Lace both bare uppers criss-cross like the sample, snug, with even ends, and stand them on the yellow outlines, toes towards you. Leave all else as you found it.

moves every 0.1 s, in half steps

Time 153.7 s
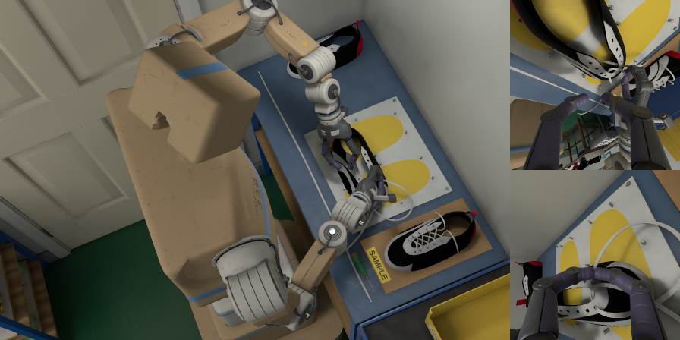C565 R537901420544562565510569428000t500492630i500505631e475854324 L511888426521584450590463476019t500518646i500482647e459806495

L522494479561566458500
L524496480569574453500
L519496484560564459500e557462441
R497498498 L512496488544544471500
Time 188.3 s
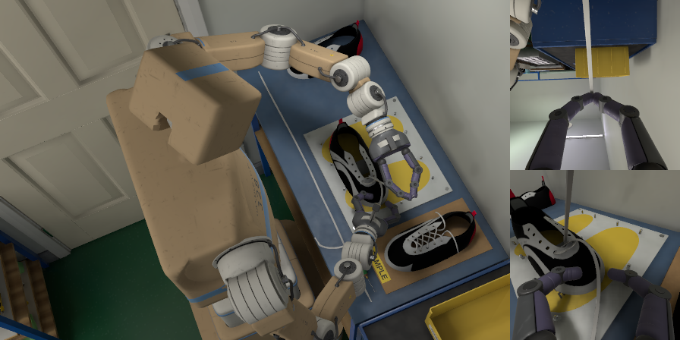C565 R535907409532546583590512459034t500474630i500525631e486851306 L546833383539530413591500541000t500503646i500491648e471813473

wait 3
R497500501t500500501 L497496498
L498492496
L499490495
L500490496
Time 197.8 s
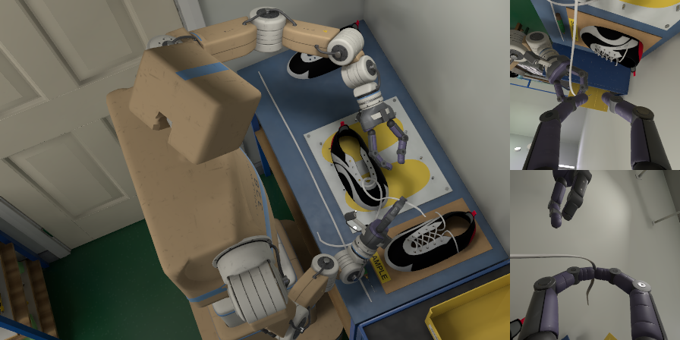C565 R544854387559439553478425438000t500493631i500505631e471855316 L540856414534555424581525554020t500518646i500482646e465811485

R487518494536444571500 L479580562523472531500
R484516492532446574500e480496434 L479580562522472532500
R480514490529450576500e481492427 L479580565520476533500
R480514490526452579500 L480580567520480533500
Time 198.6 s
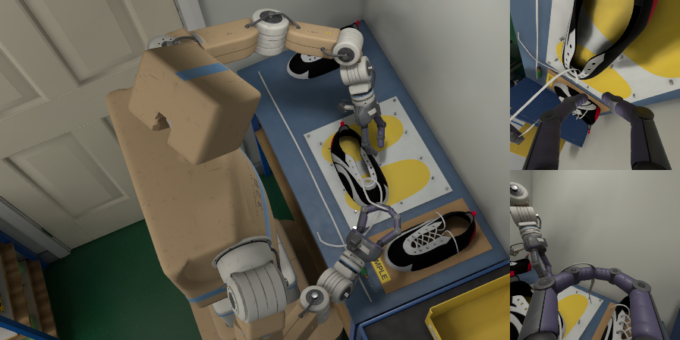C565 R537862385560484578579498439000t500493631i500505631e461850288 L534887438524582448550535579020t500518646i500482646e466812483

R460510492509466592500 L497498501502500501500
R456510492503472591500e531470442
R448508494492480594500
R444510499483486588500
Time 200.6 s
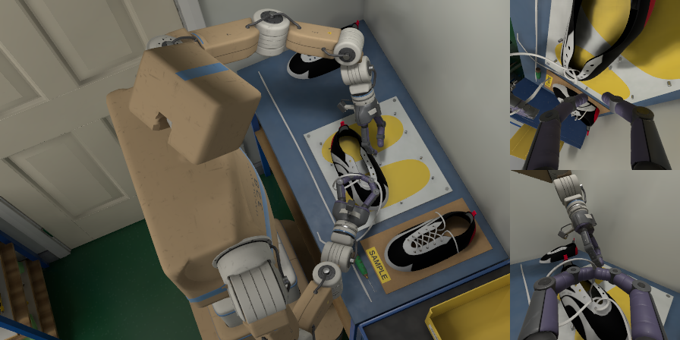C565 R522877414532502595595505468000t500493631i500504631e474853302 L534887439523583449550535579020t500518646i500482646e467811482

hold
R498498496 L498498496
hold
R499498497
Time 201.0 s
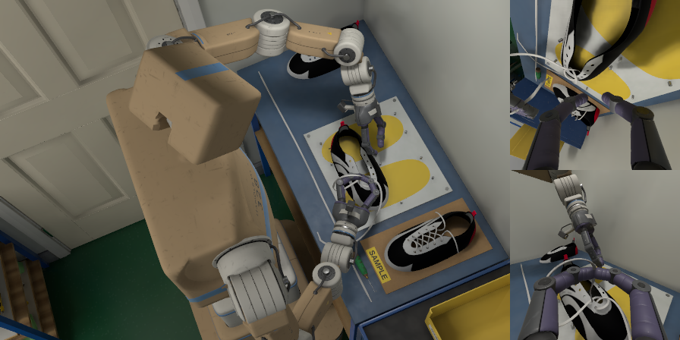C565 R522877414532502595595505468000t500493631i500505631e474853301 L534887438523583449550535579020t500518646i500482646e467811482

hold
hold
hold
R493504503503488488500
R486512508504476474500
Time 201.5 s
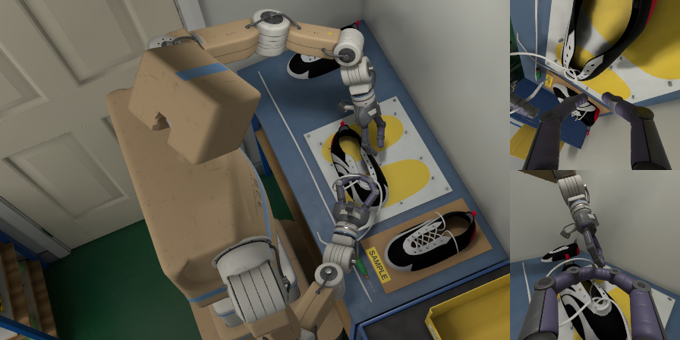C565 R521878414527499596596500473000t500493631i500504631e475853302 L534887438523583449550535579020t500518646i500482646e467811482

R483518513503466464500
R479520515503462460500
R480518514503464464500
R485514509502472473500 L497496498
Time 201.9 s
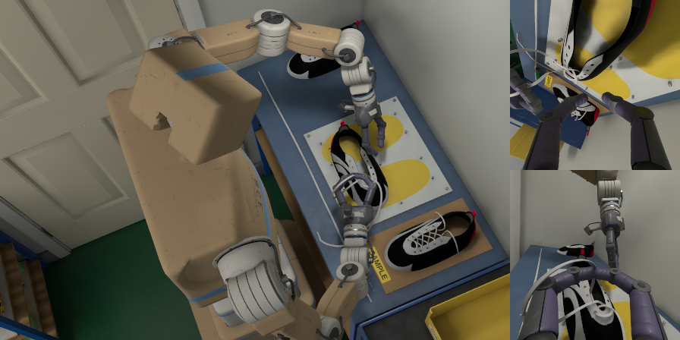C565 R517882417502494600597476496000t500493631i500504631e489850307 L534887438523583449550535579020t500518646i500482646e467811482

R491506504500484484500
hold
hold
hold
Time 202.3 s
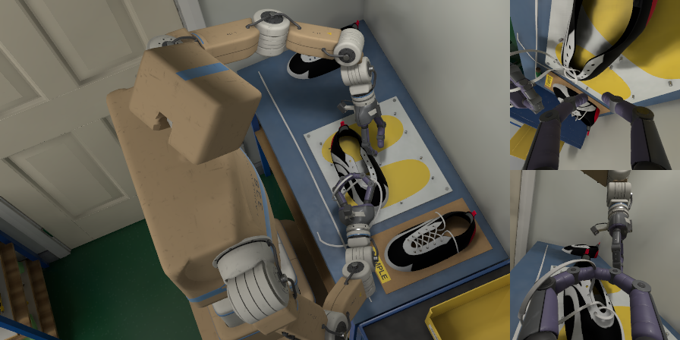C565 R517883418497494600596471501000t500493631i500504631e493849309 L534887438523583449550535579020t500518646i500482646e466812482

hold
hold
R503498502502506513500
R507498504503512525500
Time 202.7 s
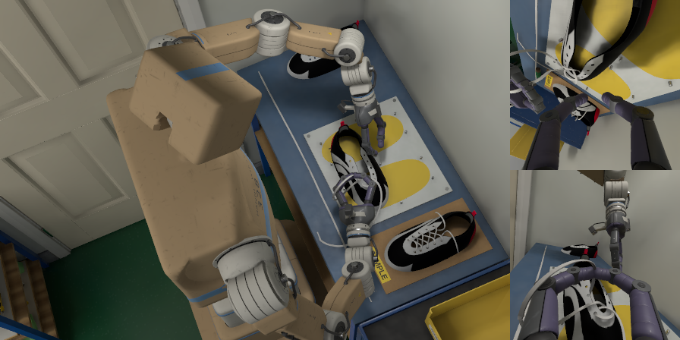C565 R517883418498493600596474500000t500493631i500504631e493849309 L534887438523583449550535579020t500518646i500482646e467812482

R507498507505516534500
R507496507506516532500
R505498503503512523500
R502496501
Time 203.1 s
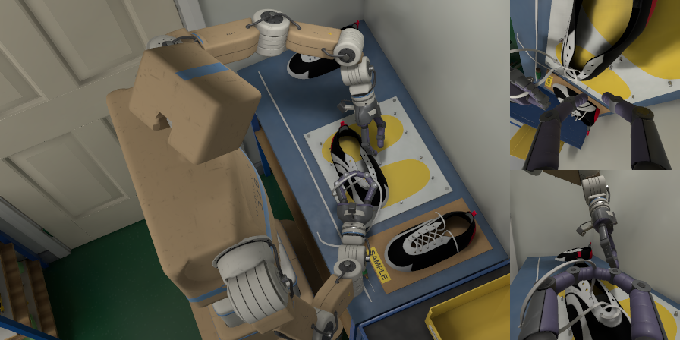C565 R519883419511491599599496489000t500493631i500504631e486852311 L534887438523583449550535579020t500518646i500482646e467812482

R501496498501502503500
hold
R498498499
hold
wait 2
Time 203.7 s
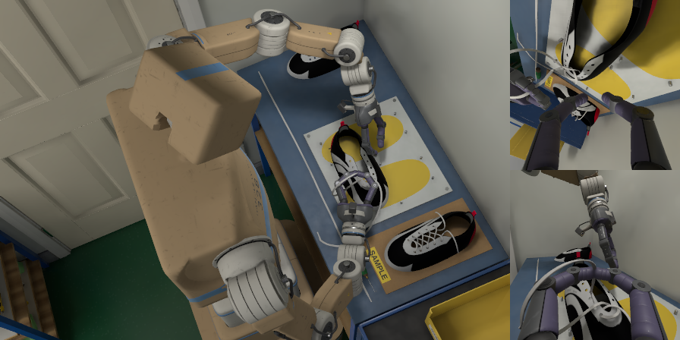C565 R520883419511491599599496488000t500493631i500504631e486852311 L534887438523583449550535579020t500518646i500482646e467812482

R498502499
R498506499
R500508500
R503510499
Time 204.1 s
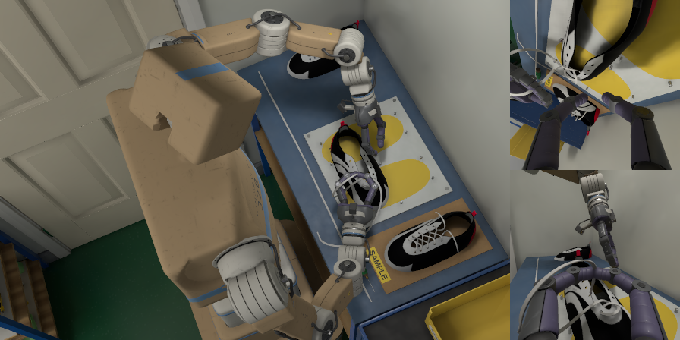C565 R520884419511490599599496488000t500493631i500504631e486852312 L534887438523583449550535579020t500518646i500482646e467812482

R504510498
R504510493
R505508491
R505504491
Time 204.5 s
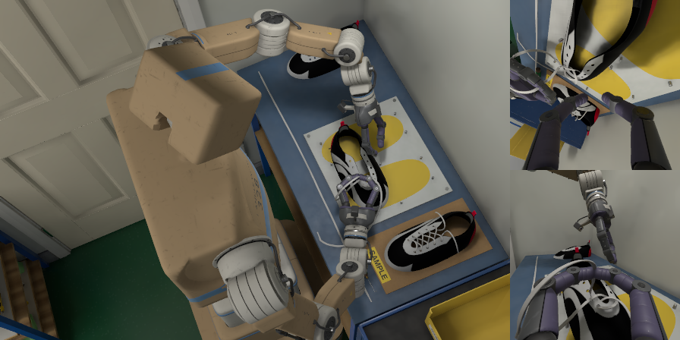C565 R521887418511490599599496488000t500493631i500504631e488851314 L534887438523583449550535579020t500518646i500482646e467812482

hold
hold
hold
R501506494
R504514493
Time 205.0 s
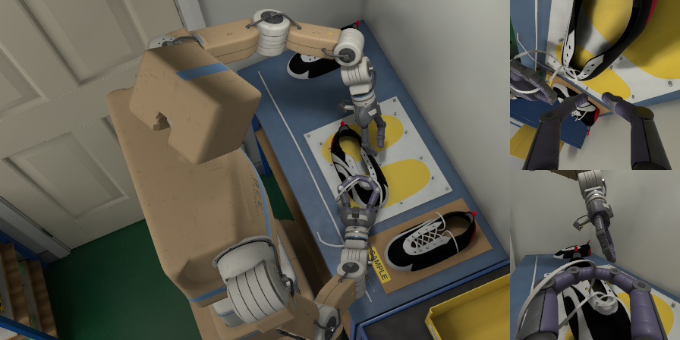C565 R522888418511491599599496488000t500493631i500504631e488851314 L534887438523583449550535579020t500518646i500482646e467812482

R501516498497500493500
R494512506495498485500
R490512513494498482500
R489512514494498482500
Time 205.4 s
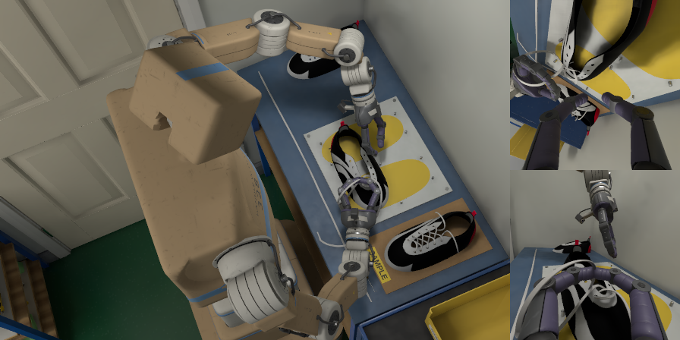C565 R521891419510492599599488490000t500493631i500504631e490851317 L534887438523583449550535579020t500518646i500482646e467812482

R495516511
R500520504497498493500
R500518500494498487500
R499516497491496473500
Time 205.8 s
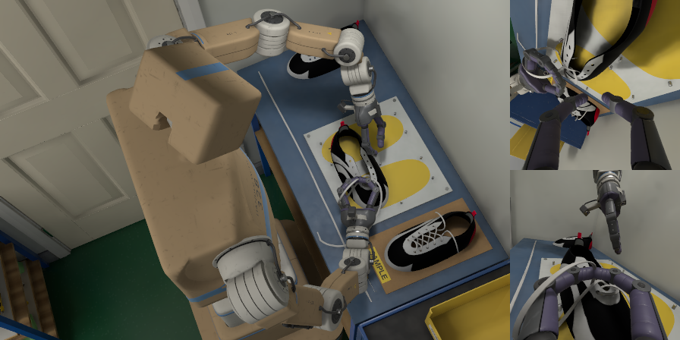C565 R521895420508495600598480491000t500493631i500504631e492850322 L534887438523583449550535579020t500518646i500482646e467812482

R499514495487494459500
R500512493485494456500
R498506492487496464500
R497502493492496474500
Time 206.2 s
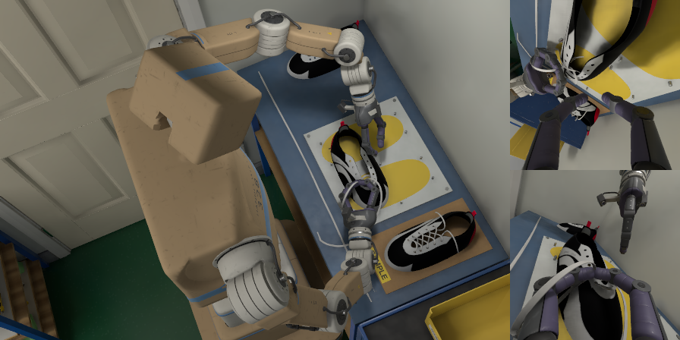C565 R521899419504503600588453498000t500493631i500504631e494849319 L534887438523583449550535579020t500518646i500482646e466812482

R498500496495498485500
hold
hold
hold
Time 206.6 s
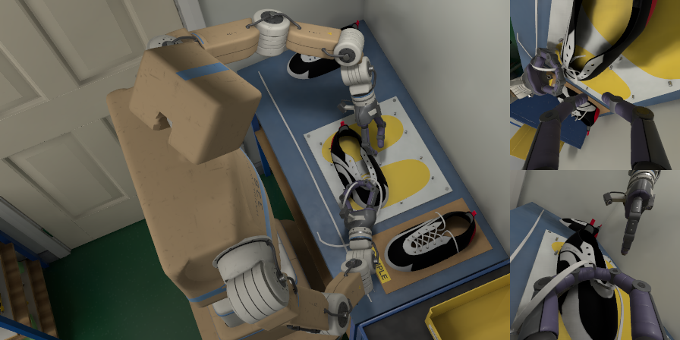C565 R521899419503505600585448500000t500493631i500504631e495849318 L534887438523583449550535579020t500518646i500482646e466812482

L489494491511522486500
L481492486523548470500
L472490481535568458500
L469490478541578452500
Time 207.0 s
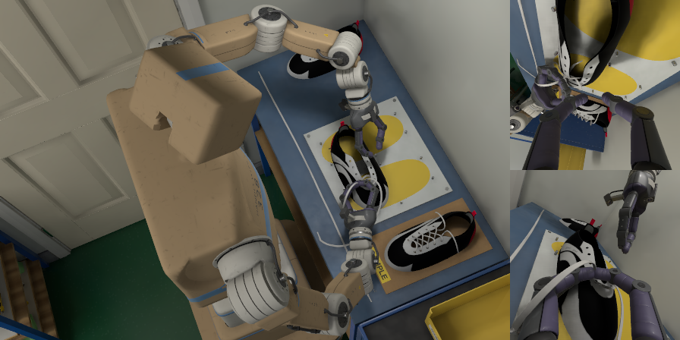C565 R521899419503505600585448500000t500493631i500504631e495849318 L531886436525585454576513564020t500518646i500482646e464811486

L468492476542580455500
L470494477539578458500
L471494478540578461500
L472498481541576464500
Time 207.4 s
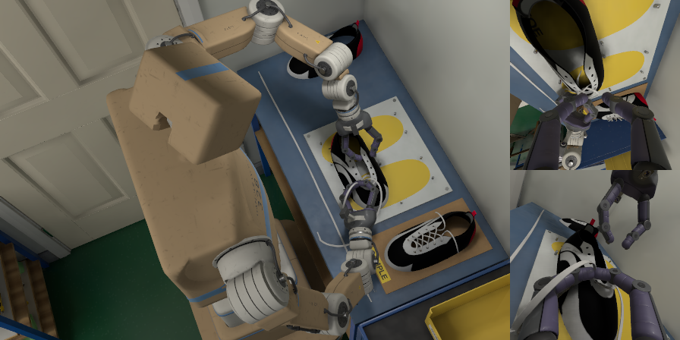C565 R521899419503505600585448500000t500493631i500504631e495849318 L525885432529589464596474511020t500518646i500482646e463807489

L471498478543578468500
L470500477548582468500
L466502475552588469500
L467504473551590470500
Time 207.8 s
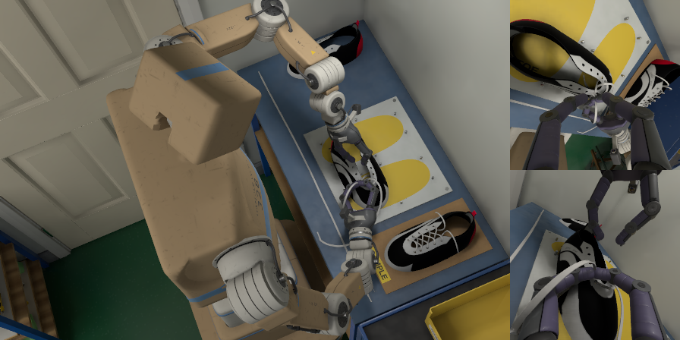C565 R521899419503505600585448500000t500493631i500504631e495849318 L519886428533591476575459448020t500518646i500482646e467803487

L473504479541572478500
L484502488526544488500
L491498495513520494500
hold
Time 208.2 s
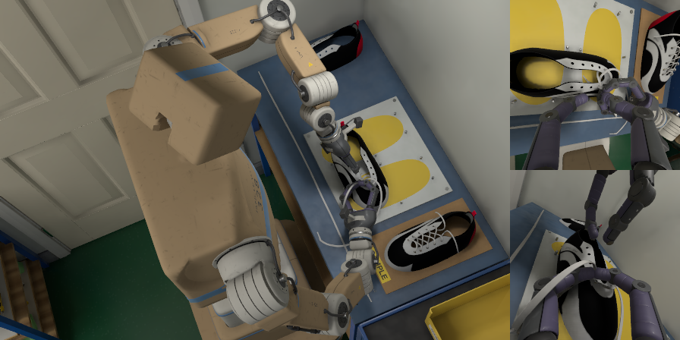C565 R521899419503505600585448500000t500493631i500504631e495849318 L516887425536592483545467417020t500518646i500482646e470801484

hold
L498498499500500500500
hold
hold
R493498500
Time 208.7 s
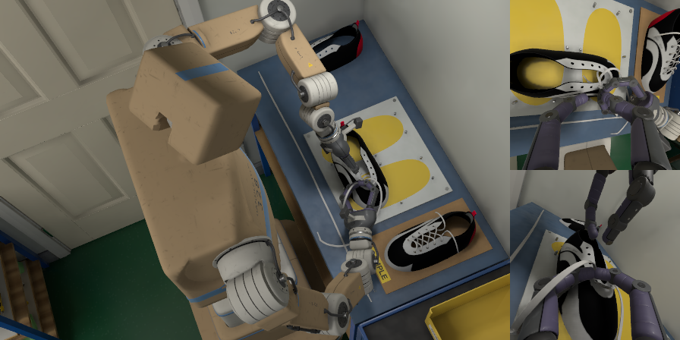C565 R521899419503505600585448500000t500493631i500504631e495849318 L516887425536592483545467417020t500518646i500482646e470801484

R492500502
R493500500
hold
hold
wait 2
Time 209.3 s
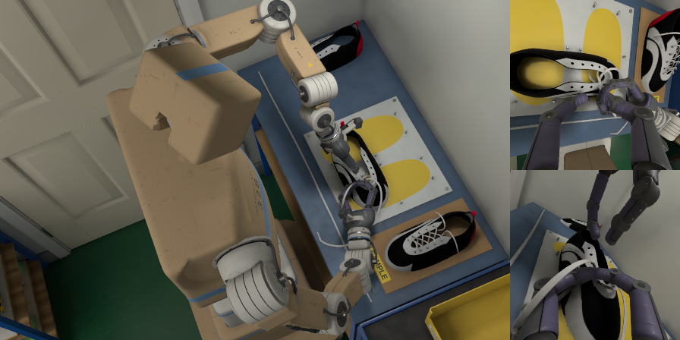C565 R520900419503505600585448500000t500493631i500504631e494849318 L516887425536592483545467417020t500518646i500482646e470801484

L507502519486508508500
L518510539473516514500
L526520553467520512500
L524526550469520509500
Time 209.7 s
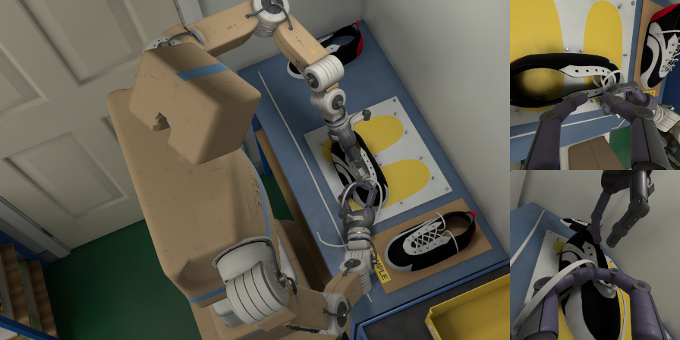C565 R520900419503505600585448500000t500493631i500504631e494849318 L519889431526591467540458419020t500518646i500482646e465802490

L515518533479512504500
L506506513490506501500
hold
hold
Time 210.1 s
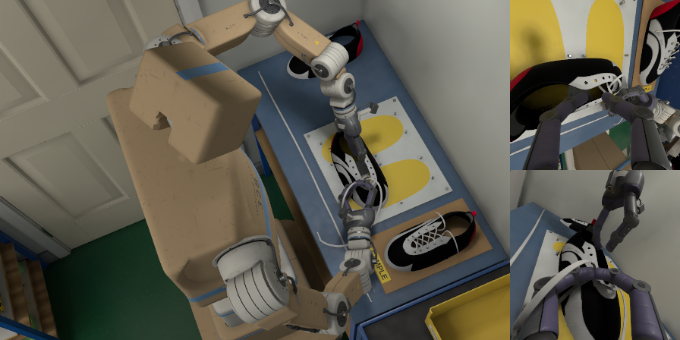C565 R520900419503505600585448500000t500493631i500504631e494849318 L521892435522587456536451421020t500518646i500482646e464803491

hold
hold
L497510498
L497524498499502497500
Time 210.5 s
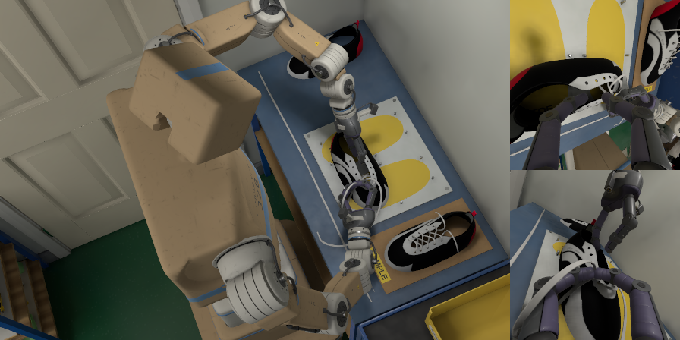C565 R520900419503505600585448500000t500493631i500504631e494849318 L521893435522587457536451421020t500518646i500482646e464804490

L498534496499504497500
L498536496498504496500
L500532493494504494500
L502524489489502491500
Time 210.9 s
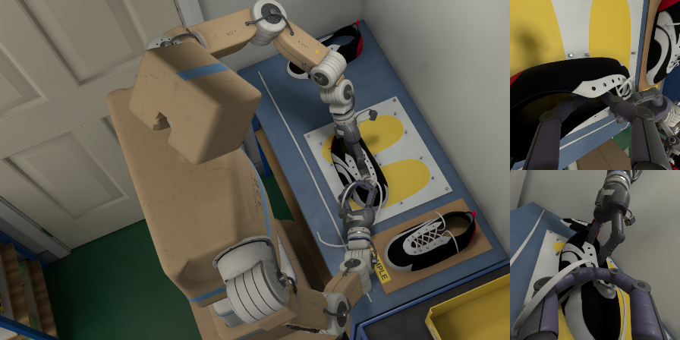C565 R520900419503505600585448500000t500493631i500504631e494849318 L521901434524585453532448421020t500518646i500482646e464809488

L507516485482500487500
L507510485479498485500
L506506483476500485500
L506502483480500487500
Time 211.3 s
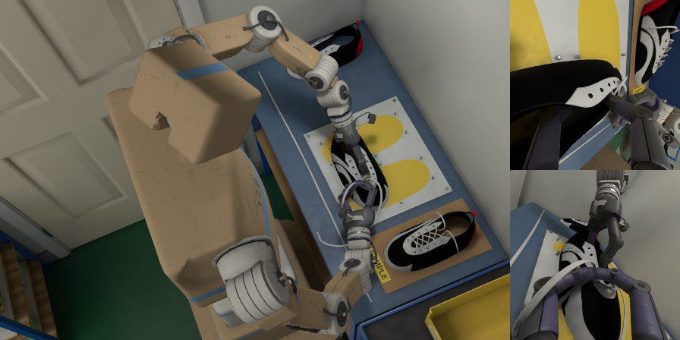C565 R520900419503505600585448500000t500493631i500504631e494849318 L523903431531574441527434430020t500518646i500482646e460815488

L506502483
L505502484496498495500
R498496499 L503502483
L501502487499500502500
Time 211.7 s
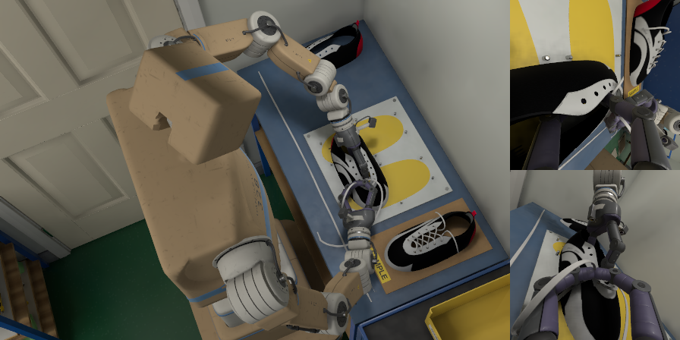C565 R520900419503505600585448500000t500493631i500504631e494849318 L524904427533571438525430433020t500518646i500482646e459818486

L501500491496500510500
L499498497493500515500
L498498499494500513500
hold
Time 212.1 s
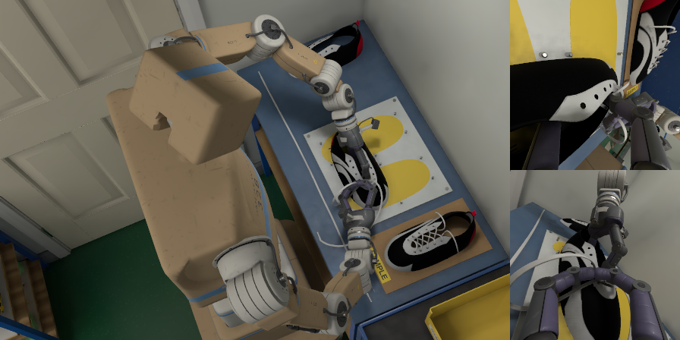C565 R520900419503505600585448500000t500493631i500504631e494849318 L524905427527572436531430435020t500518646i500482646e462818483

hold
hold
Lt500495500i500505500
hold
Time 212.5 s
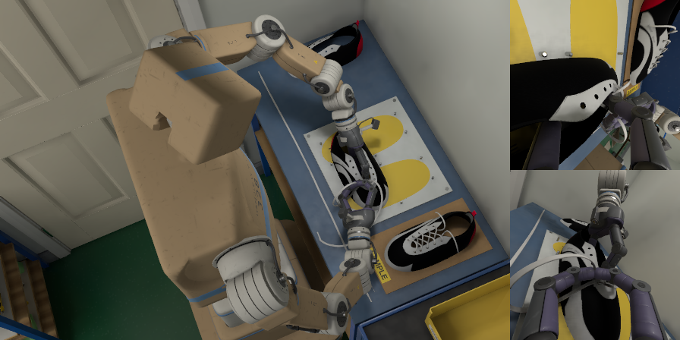C565 R520900419503505600585448500000t500493631i500504631e494849318 L524905427527572436531430435016t500516646i500483646e462818483

Lt500495500
Lt500495500i500505500
Lt500495500i500505500
Lt500495500i500505500
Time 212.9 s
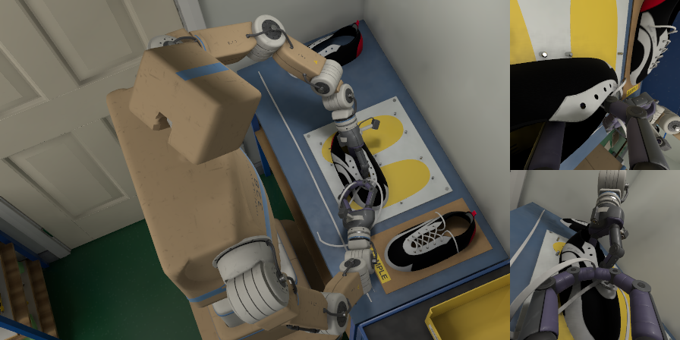C565 R520900419503505600585448500000t500493631i500504631e494849318 L524905427527572436531430435004t500510646i500489647e462818483

Lt500495500i500505500
Lt500495500i500505500
Lt500495500i500505500
Lt500494499i500507499
Lt500498499i500508499
Lt500494497i500508497
Lt500489495i500513494
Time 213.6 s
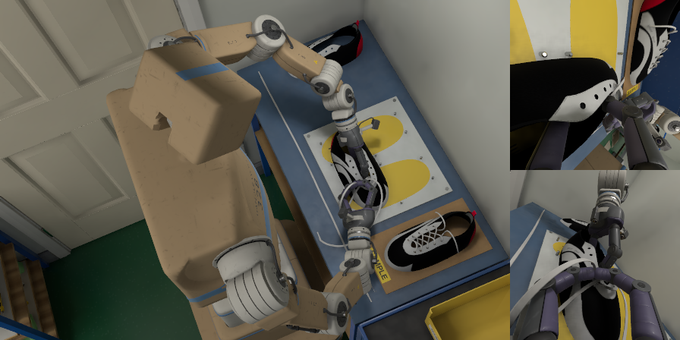C565 R520899419503505600585448500000t500493631i500504631e494849318 L524905427527572436531430435000t500509648i500492648e462818483

Lt500484493i500518491
hold
hold
Li500519491
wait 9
L497498501
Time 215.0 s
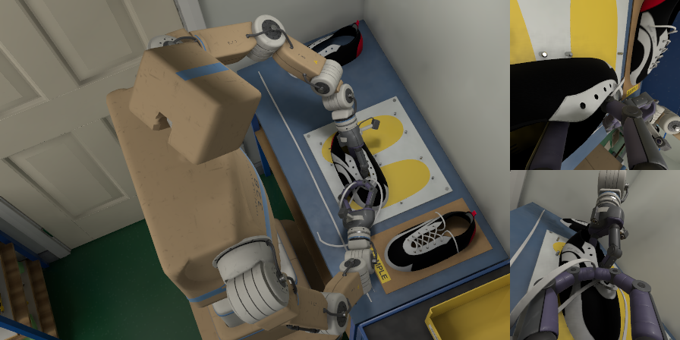C565 R520899419503505600585448500000t500493631i500504631e494849318 L524905427527572436531430435000t500507647i500492648e462818483

L499498502
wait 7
Rt500505496i500492495
Rt500499498i500500498
Rt500492499i500509499
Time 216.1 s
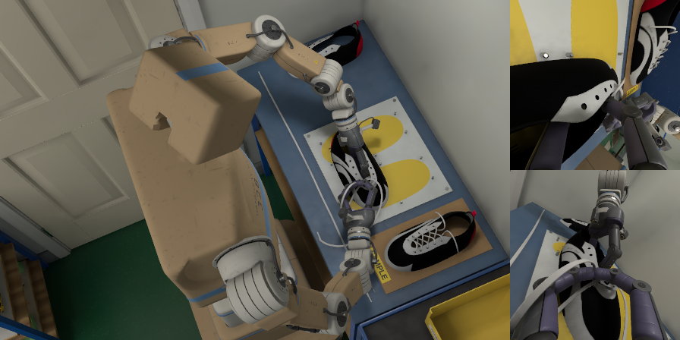C565 R520899419503505600585448500000t500491630i500505631e494849319 L525905427527572436531430435000t500507647i500492648e462818483

Rt500490500i500512500
Rt500491500i500512500 L498498499
Rt500496500i500507500
Ri500503500
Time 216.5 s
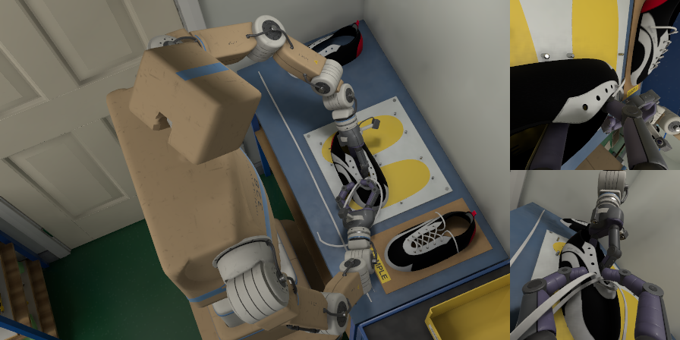C565 R520900419503505600585448500019t500482630i500517630e494849318 L525905427527572436531431435000t500507647i500492648e462818483

hold
R498496496
R497496489
R498494480500502504500i500499500
R497492470496506510500
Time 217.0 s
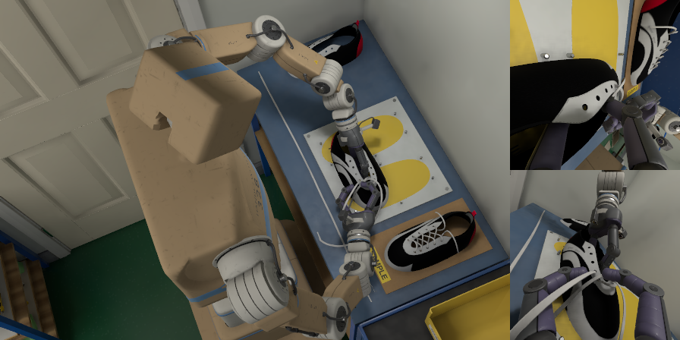C565 R520899417504506600586450499019t500482630i500517630e494849316 L525905427527572436531430435000t500507647i500492648e462818483

R495490462491516523500t500492500i500508500e478506433
R495488455483530543500i500508500
R495488450483532546500t500494500
R497490451489520529500
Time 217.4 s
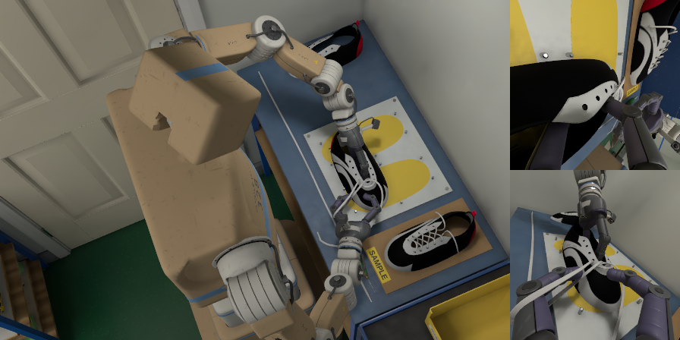C565 R520898408519518597595473487033t500475630i500524630e486850300 L524905427527572436531430435000t500507647i500492648e462818483

R498494466
hold
R497498493
Rt500499500
hold
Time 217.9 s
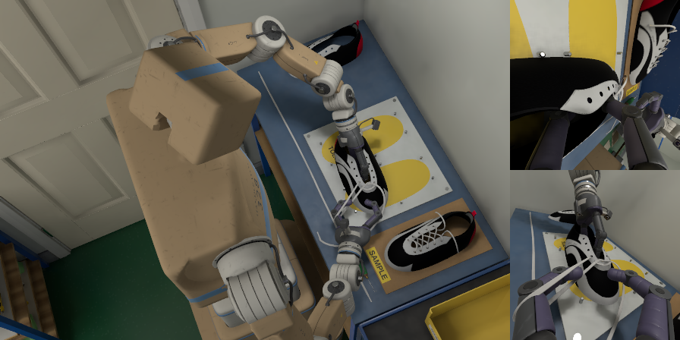C565 R520898405520520596596474485034t500475630i500525630e484850296 L524905426527572435531430435000t500507648i500492648e462818483

hold
R501496505t500511500i500488500
R509496512502500501500t500502499i500497499
R514498511499506509500t500503500i500497500
R512502503497512517500t500501500i500495500
